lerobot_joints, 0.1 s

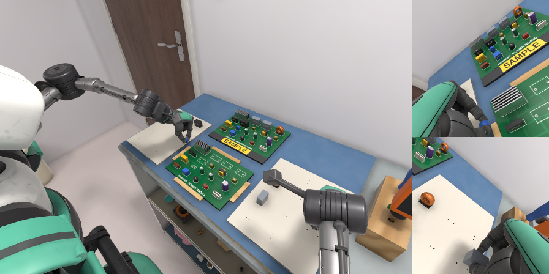R joints 100 92 -82 112 76 -59 24, 529 -415 82, -1 -1 -100, 100 0 -1, 4, tips 15 34 124, 15 62 125, 7 44 63, -10 42 56, -22 42 51. L joints 115 36 -98 114 59 -80 85, 543 53 74, -1 1 -100, -100 -6 1, 0, tips 15 -36 124, 16 -52 126, 7 -45 63, -10 -42 56, -22 -42 51. Torso joints 137. Base. Camera 216 -425 551, 51 57 -64, 69 -72 -10
{"right_j1.pos": 100.0, "right_j2.pos": 91.6, "right_j3.pos": -81.6, "right_j4.pos": 111.9, "right_j5.pos": 76.4, "right_j6.pos": -58.5, "right_j7.pos": 24.0, "right_grip.pos": 5, "right_thumb_x.pos": 15.4, "right_thumb_y.pos": 33.7, "right_thumb_z.pos": 124.0, "right_index_x.pos": 15.4, "right_index_y.pos": 61.8, "right_index_z.pos": 124.8, "right_middle_x.pos": 6.7, "right_middle_y.pos": 44.4, "right_middle_z.pos": 62.6, "right_ring_x.pos": -10.5, "right_ring_y.pos": 42.2, "right_ring_z.pos": 56.2, "right_little_x.pos": -22.0, "right_little_y.pos": 41.6, "right_little_z.pos": 51.2, "left_j1.pos": 114.9, "left_j2.pos": 36.5, "left_j3.pos": -98.0, "left_j4.pos": 114.0, "left_j5.pos": 59.3, "left_j6.pos": -80.4, "left_j7.pos": 85.0, "left_grip.pos": 0, "left_thumb_x.pos": 15.1, "left_thumb_y.pos": -35.6, "left_thumb_z.pos": 124.2, "left_index_x.pos": 16.5, "left_index_y.pos": -52.3, "left_index_z.pos": 125.7, "left_middle_x.pos": 6.7, "left_middle_y.pos": -44.7, "left_middle_z.pos": 63.0, "left_ring_x.pos": -9.9, "left_ring_y.pos": -42.2, "left_ring_z.pos": 56.0, "left_little_x.pos": -21.8, "left_little_y.pos": -41.7, "left_little_z.pos": 50.9, "t1.pos": 137.1, "forward.pos": 0.0, "left.pos": 0.0, "turn_left.pos": 0.0}

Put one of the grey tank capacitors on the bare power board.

{"right_j1.pos": 100.2, "right_j2.pos": 91.8, "right_j3.pos": -81.3, "right_j4.pos": 112.1, "right_j5.pos": 76.6, "right_j6.pos": -58.8, "right_j7.pos": 24.0, "right_grip.pos": 0, "right_thumb_x.pos": 16.4, "right_thumb_y.pos": 44.6, "right_thumb_z.pos": 120.4, "right_index_x.pos": 17.5, "right_index_y.pos": 50.9, "right_index_z.pos": 120.8, "right_middle_x.pos": 6.7, "right_middle_y.pos": 43.9, "right_middle_z.pos": 63.3, "right_ring_x.pos": -10.7, "right_ring_y.pos": 42.4, "right_ring_z.pos": 56.1, "right_little_x.pos": -21.4, "right_little_y.pos": 41.2, "right_little_z.pos": 51.4, "left_j1.pos": 115.3, "left_j2.pos": 26.9, "left_j3.pos": -97.9, "left_j4.pos": 113.7, "left_j5.pos": 60.4, "left_j6.pos": -85.6, "left_j7.pos": 93.9, "left_grip.pos": 0, "left_thumb_x.pos": 16.3, "left_thumb_y.pos": -48.5, "left_thumb_z.pos": 120.2, "left_index_x.pos": 19.5, "left_index_y.pos": -38.1, "left_index_z.pos": 120.1, "left_middle_x.pos": 6.7, "left_middle_y.pos": -44.7, "left_middle_z.pos": 62.9, "left_ring_x.pos": -10.4, "left_ring_y.pos": -41.7, "left_ring_z.pos": 56.6, "left_little_x.pos": -21.3, "left_little_y.pos": -41.2, "left_little_z.pos": 51.2, "t1.pos": 135.8, "forward.pos": 0.0, "left.pos": 0.0, "turn_left.pos": 0.0}
